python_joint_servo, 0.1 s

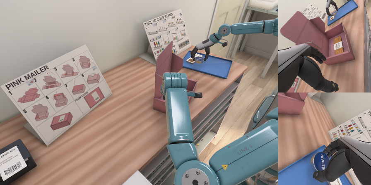R joints 74 57 -82 76 93 -41 -20, 577 -345 71, 0 0 -100, 84 54 0, 52, tips 15 13 124, 21 80 125, 3 79 125. L joints 39 55 -32 123 68 -72 1, 439 212 153, 0 0 -100, -68 73 0, 73, tips 15 -3 124, 21 -90 125, 4 -90 125. Torso joints 327. Base. Camera 157 703 698, 51 -56 -65, -74 -67 0
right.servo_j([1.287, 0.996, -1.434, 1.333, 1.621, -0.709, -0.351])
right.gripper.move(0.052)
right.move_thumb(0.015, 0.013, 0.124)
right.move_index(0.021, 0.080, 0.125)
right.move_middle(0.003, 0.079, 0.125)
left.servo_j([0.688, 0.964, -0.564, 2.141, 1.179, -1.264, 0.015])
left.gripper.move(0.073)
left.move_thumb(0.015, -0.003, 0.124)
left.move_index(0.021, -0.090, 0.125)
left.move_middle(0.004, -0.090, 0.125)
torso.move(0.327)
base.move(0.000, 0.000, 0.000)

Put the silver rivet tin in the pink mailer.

right.servo_j([1.335, 1.014, -1.469, 1.363, 1.628, -0.721, -0.326])
right.gripper.move(0.037)
right.move_thumb(0.017, 0.037, 0.120)
right.move_index(0.020, 0.062, 0.122)
right.move_middle(0.004, 0.072, 0.124)
left.servo_j([0.688, 0.966, -0.563, 2.142, 1.180, -1.264, 0.016])
left.gripper.move(0.072)
left.move_middle(0.004, -0.091, 0.125)
